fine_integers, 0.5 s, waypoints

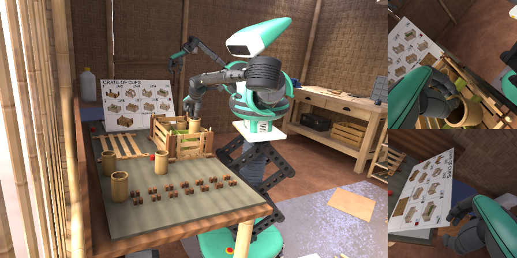R 388 -423 334, 0 0 -100, 100 1 0, 24, tips 15 27 124, 24 67 125, 6 66 126, -10 40 66, -21 39 60. L 323 61 176, 0 -2 -100, -3 100 -2, 0, tips 16 -43 123, 22 -55 122, 5 -56 126, -10 -40 66, -21 -39 59. Base. Camera 507 1180 512, -15 -93 -32, -99 14 8
38838,-42314,33386,-22145,-22278,-14,2403,1480,2739,12450,2367,6653,12550,597,6631,12554,-994,3978,6640,-2148,3888,5984,32278,6087,17585,-542,31406,-301,0,1624,-4316,12303,2171,-5540,12216,458,-5566,12554,-1008,-3977,6613,-2108,-3884,5943,0,0,0

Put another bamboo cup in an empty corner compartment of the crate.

38837,-42308,33380,-22145,-22276,-12,2385,1478,2749,12450,2371,6658,12548,610,6633,12571,-1001,4031,6616,-2102,3959,5989,31922,6398,13473,-533,31304,435,0,1721,-5880,11638,2077,-4682,11833,462,-5097,12319,-1017,-3995,6649,-2075,-3885,5946,1,-12,-1
